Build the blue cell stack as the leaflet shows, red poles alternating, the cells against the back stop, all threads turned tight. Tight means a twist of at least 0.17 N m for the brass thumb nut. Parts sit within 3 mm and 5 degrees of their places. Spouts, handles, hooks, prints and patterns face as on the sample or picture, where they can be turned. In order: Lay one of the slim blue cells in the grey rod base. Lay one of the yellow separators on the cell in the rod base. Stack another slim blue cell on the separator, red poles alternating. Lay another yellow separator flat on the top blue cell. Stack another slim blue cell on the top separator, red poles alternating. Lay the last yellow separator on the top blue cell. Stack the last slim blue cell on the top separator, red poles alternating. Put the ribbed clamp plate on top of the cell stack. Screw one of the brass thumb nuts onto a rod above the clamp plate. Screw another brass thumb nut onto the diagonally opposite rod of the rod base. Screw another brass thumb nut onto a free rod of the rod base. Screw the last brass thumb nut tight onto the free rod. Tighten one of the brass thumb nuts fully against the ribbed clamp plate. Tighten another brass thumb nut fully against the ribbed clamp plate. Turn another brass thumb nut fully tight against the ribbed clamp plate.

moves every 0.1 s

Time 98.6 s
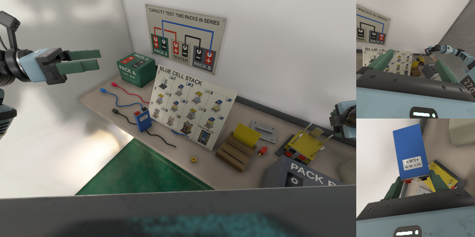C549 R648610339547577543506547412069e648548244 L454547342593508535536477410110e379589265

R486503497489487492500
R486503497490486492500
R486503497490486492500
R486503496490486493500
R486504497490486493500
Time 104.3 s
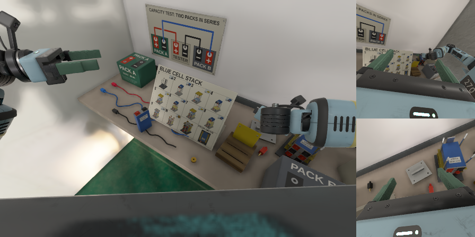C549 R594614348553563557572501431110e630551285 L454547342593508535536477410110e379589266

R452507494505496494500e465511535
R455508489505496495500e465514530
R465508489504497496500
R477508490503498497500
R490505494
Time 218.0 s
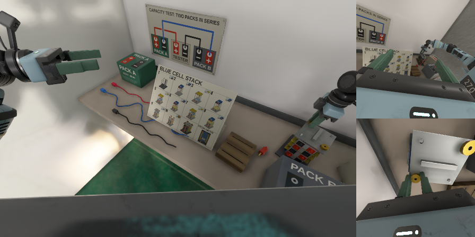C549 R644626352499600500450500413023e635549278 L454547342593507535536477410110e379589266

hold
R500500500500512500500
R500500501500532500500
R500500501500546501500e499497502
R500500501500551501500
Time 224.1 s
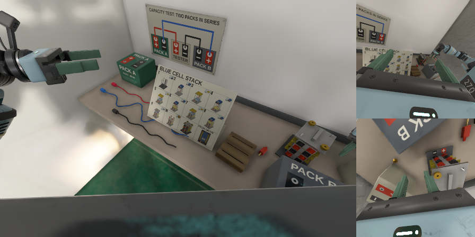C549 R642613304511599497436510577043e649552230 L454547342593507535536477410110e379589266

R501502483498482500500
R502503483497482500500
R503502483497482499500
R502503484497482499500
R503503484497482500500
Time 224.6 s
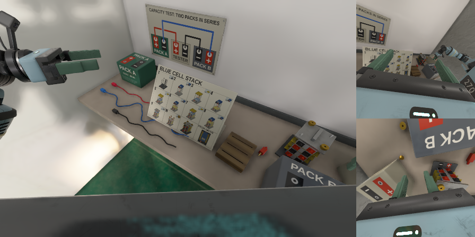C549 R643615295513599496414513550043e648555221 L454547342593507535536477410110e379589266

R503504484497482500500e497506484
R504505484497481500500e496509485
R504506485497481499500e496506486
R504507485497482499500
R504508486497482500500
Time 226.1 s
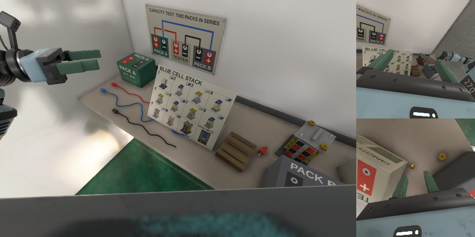C549 R650630278518598494412514455043e644556206 L454547342593507535536477410110e379589266

hold
hold
hold
R502507499498492500500e500502501
R505513498497485500500
R506516499496482500500
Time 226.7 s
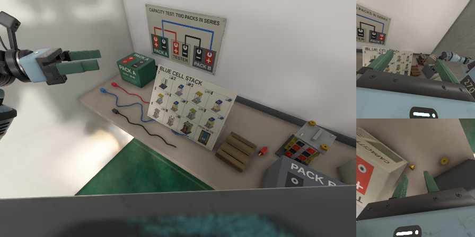C549 R651633277519598493419512442043e644556206 L454547342593508535536477410110e379589265

R506515500496482500500
R505516500496482500500
R505516500496482500500e502500507
R505515501496481500500e503498511
R505515502496482500500e504493514
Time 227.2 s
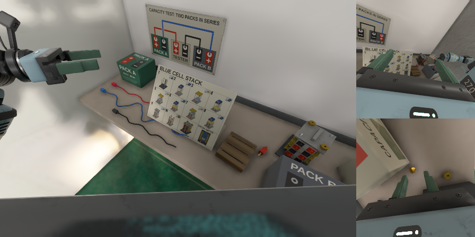C549 R654642278521597493445506417043e646554212 L454547342593507535536477410110e379589266

R504515503496482500500e505489518
R503515503496483500500e504492519
R503511503497486500500e503494514
R502509501497490500500e502497511
R501503502499495500500e501498506
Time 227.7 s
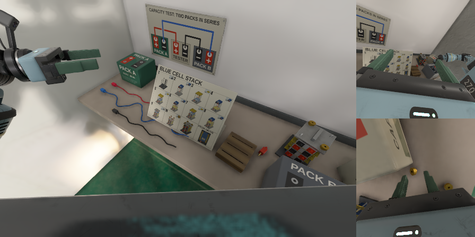C549 R656649279523597492468500405043e648550220 L454547342593507535536478410110e379589266

R500502500
hold
hold
hold
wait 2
R503508498e501497506
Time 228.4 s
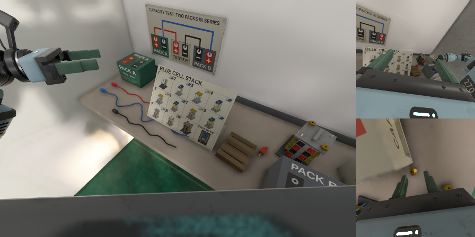C549 R656649279523597492468500405043e648550220 L454547342593507535536477410110e379589265

R505515495e502494512
R504514494
R502509493
R499505492
R497501494e500495499
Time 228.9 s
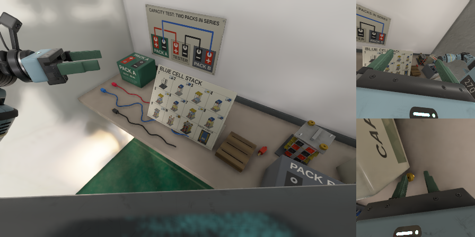C549 R657655276523597492468500405043e648549224 L454548343593508535536477410110e379590266

R497500494e500495500
R498500495e500498499
R501499501e500500500
R503499507e500503504
R504499509
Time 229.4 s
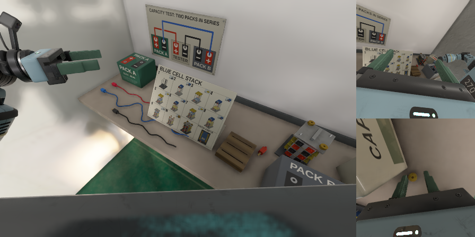C549 R656655275523597492468500405043e649547224 L454548342593508535536477410110e379590266

R504497509
R502498505
hold
hold
hold
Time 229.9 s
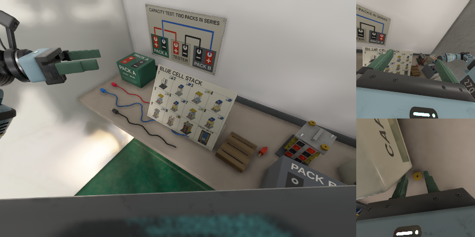C549 R657654277523597492468500405043e649548224 L454547342593508535536477410110e379589265

R498506499
R496511498
R498511498
R501509499
R501506499
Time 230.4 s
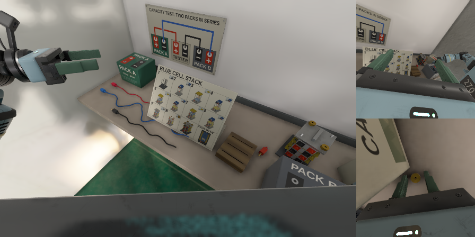C549 R657658276523597492468500405043e649548227 L454547342593508535536477410110e379589265

R500502500
hold
R500500500500500500472
hold
hold
hold
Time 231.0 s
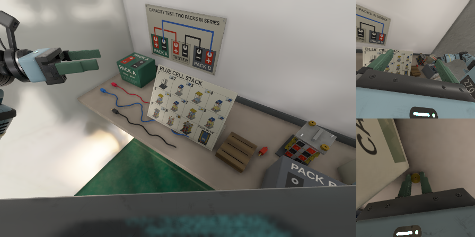C549 R657659276523597492468500405022e649548228 L454547342593507535536477410110e379589265

hold
hold
hold
R500500500500500500490
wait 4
R500489500
R500478501
R500467504500496500500
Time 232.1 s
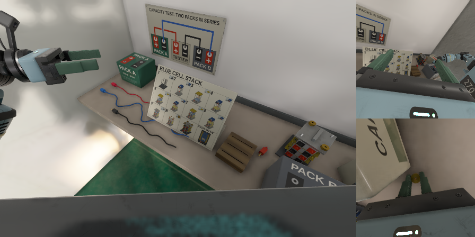C549 R657654276523597492468500405022e649547224 L454547342593508535536477410110e379589265

R499460509500491500500
R499456519500487501500e498497485
R499456529499484501500e499502494
R499459537500483501500
R499465542500483500500
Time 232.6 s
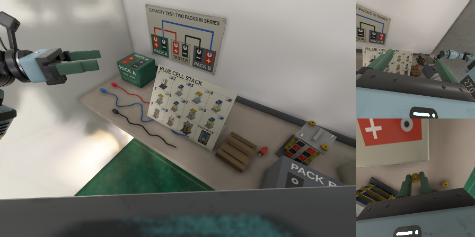C549 R656631288523597498492499400022e648546218 L454548341593508535536477410110e379589265

R499468548500483500500
R498475549500484500500
R498480552500484500500
R499483553501483499500
R498487554501483499500
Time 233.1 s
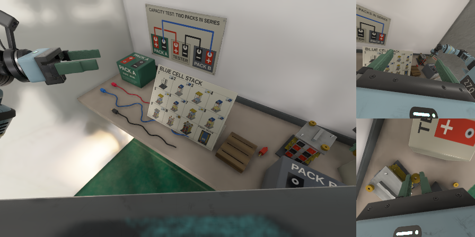C549 R656618316522597505524500403022e649547237 L454547341593508535536477410110e379589265

R498491552501484499500
R499497543501487499500
R500502530501491499500e494499527
R500502515500495499500
hold
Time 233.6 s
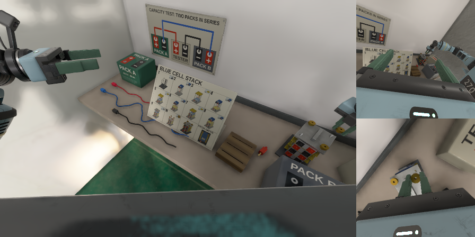C549 R655616337522597511544500410022e646548254 L454547342593507535536478409110e379589266

hold
R500500500
hold
R500500500
hold
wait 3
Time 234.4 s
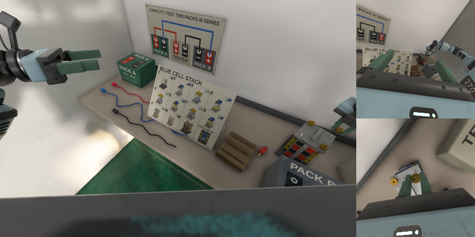C549 R655616336522597510544500410022e646548254 L454547342593507535536477410110e379589266

R503508501
R505515502
R504517503
R502514502
R501510500
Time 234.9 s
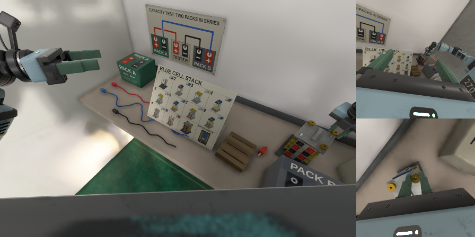C549 R657624337522597510544500410022e645549256 L454547342593508535536477410110e379589266

R501507500
R500506500
R500506500
hold
R500503499500500500500
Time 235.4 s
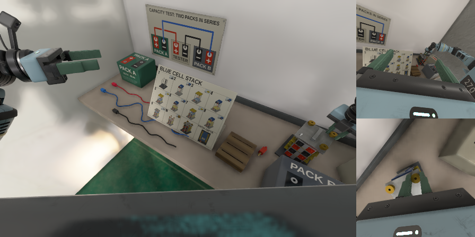C549 R657626338522597511544500410022e645550257 L454548342593507535536477410110e379589266

hold
hold
R500503500500500500511
hold
R500501500
hold
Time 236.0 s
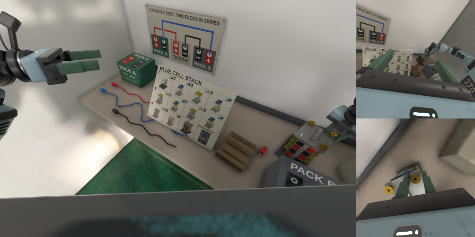C549 R657627337522597510544499410033e645550257 L454547342593508535536477410110e379589266

R500499500499500502500
R499499500498500506500
R499500500496500509500
R499500500494500512500
R499500500495500512500
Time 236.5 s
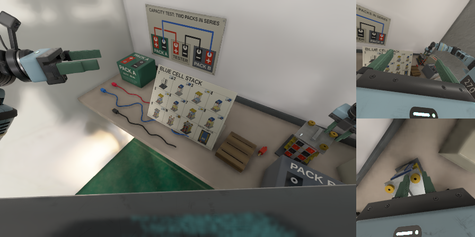C549 R657626337510599504544500410033e644550260 L454547342593508535536477410110e379589266

R499500500496500509500
R499500499497500506500
hold
hold
R500500500500477499500
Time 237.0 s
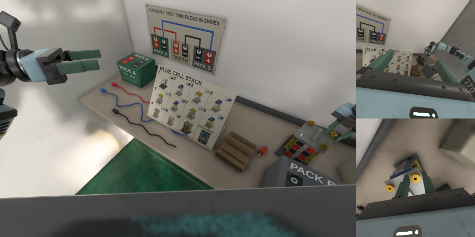C549 R656626337500600500544500410033e643551263 L454547342593508535536477410110e379589266

R500500500500458499500
R500500500500469500500
R501500500500489500500
hold
R500500500
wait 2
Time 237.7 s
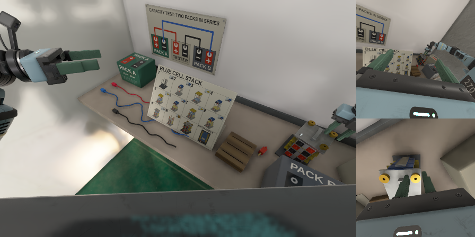C549 R656626337500600500576500435033e643552263 L454547342593507535536477410110e379589266

hold
hold
R500500500500500500488
hold
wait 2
R500500500500511500500
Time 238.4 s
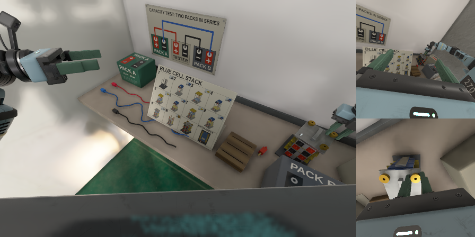C549 R656626337500600500576500435024e643552263 L454547342593507535536477410110e379589266

R500500500500532501496e500497500
R500500500500547501500
R500500500500551501500
R500500500500552500500
R500500500500552500500
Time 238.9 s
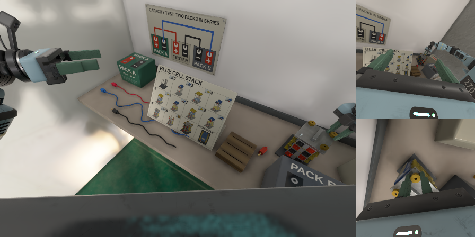C549 R656626337500600500506500400024e643551263 L454547342593507535536477410110e379589266

R500500500500552501500
R500500500500552501500e500497500
R500500499500552501500
R500500499500552501500
R500500499500552501500
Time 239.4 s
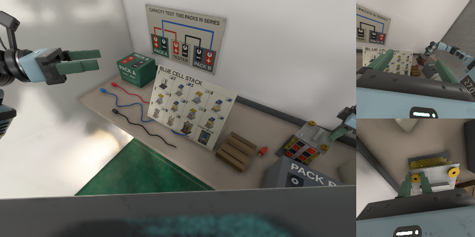C549 R656626337500600500420500439024e643551262 L454547342593508535536477410110e379589265

R500500499500552501500
R500500499500552501500
R500500499499552501500e499497502
R500500499499552501500
R500500499500552501500
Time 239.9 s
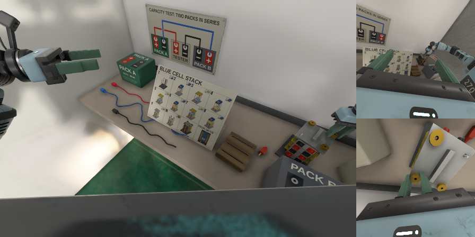C549 R656626337500600500403500523024e643550263 L454547342593507535536477410110e379589265

R500500499500552501500
R500500499500552501500
R500500499500552501500
R500500500500552501500e500497501
R500500500500552501500
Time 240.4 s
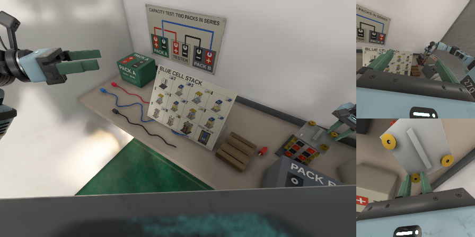C549 R656626337500600499475501597024e643550263 L454547342593508535536477410110e379589265

R500500500500552501500
R500500500500552501500
R500500500500552501500
R500500500500552501500
R500500500500552501500e500497499
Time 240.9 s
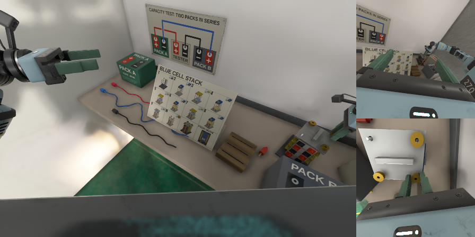C549 R656626336500600500559501581024e643550263 L454547341593507535536477410110e379589265

R500500500500551500500
R500500500500551500500
R500500500500540500500
R500500500500520500500
hold
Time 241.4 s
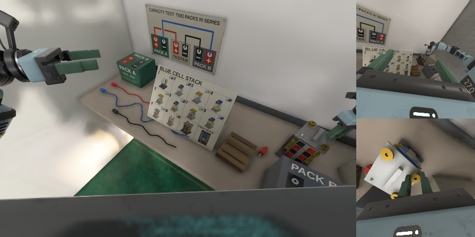C549 R656626336500600500600500509024e643550262 L454547341593507535536477410110e379589265

hold
R500500500500500500510
hold
hold
hold
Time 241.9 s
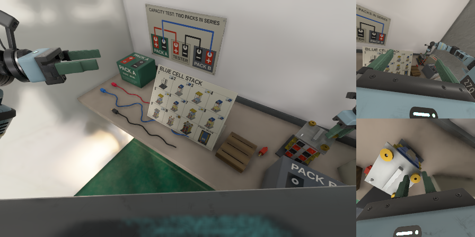C549 R656626336500600500600500508034e643550262 L454547341593507535536477410110e379589265

R500500500500496500500
R500500500500477500500
R500500500500456500500
R500500500500447500500
R500500500500446499500e499498501
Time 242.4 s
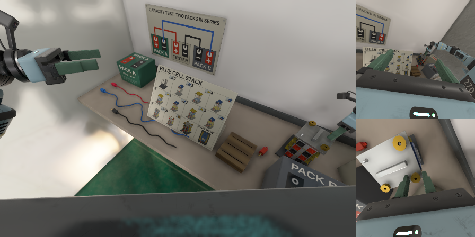C549 R656626336499600500581500559034e643550262 L454547341593507535536477410110e379589265

R500500500500446499500
R500500501500446500500
R500502499500445500500
R500500500500445499500
R500499500500446499500e500498500
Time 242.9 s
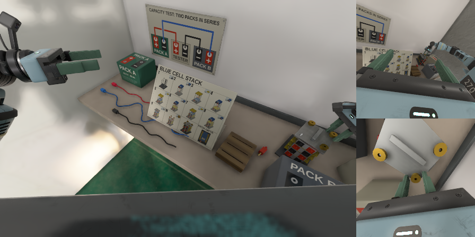C549 R656626337500600500491500600034e643551263 L454547342593507535536477410110e379590266

R500500500500446499500
R500499500500446500500
R500500500500445500500
R500500500500445499500
R500500500500446499500e500498500
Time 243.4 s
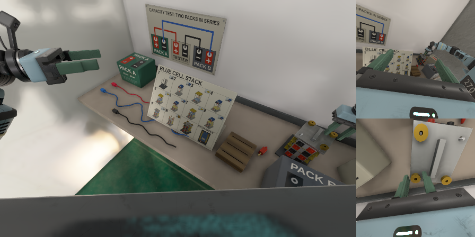C549 R656626337500600500410500543034e643551263 L454547342593507535536477410110e379589266

R500500500500446499500
R500500501500445500500
R501500500500445500500
R500500500500446499500
R500500499500446499500
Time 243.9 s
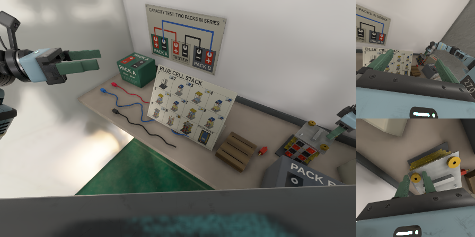C549 R656626337500600500416500445034e643551263 L454547342593508535536477410110e379589266

R500500500500445499500e500497500
R500500500500446500500
R499500501500446500500
R500501500500445499500
R501499500501445499500
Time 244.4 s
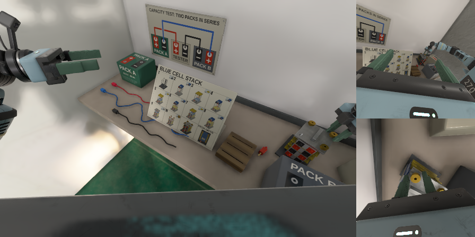C549 R656626337500600500504500400034e643551263 L454547342593508535536477410110e379589266

R500500499500446499500
R500500500500446499500e500498501
R500500501500445500500
R500499501500449500500
R500500500500468500500
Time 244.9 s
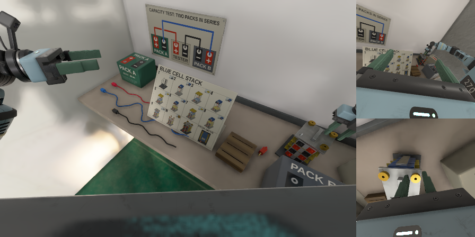C549 R656626337500600500587500450034e643551263 L454547342593507535536477410110e379589266

hold
hold
hold
R500500500500500500487
hold
